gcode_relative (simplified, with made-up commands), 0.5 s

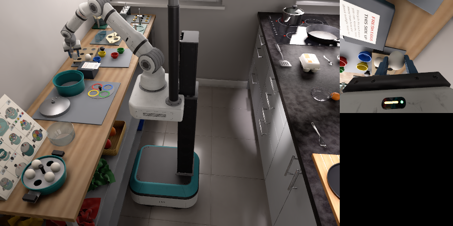R 660 -316 128, 15 -31 -94, 91 42 1, 42. Base. Camera -191 1341 1106, 9 -75 -66, -99 -11 -1

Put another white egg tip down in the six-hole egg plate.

G91 G1 X-26.7 Y143.9 Z23.5 A0.8 B-0.3 C10.4 S38.6
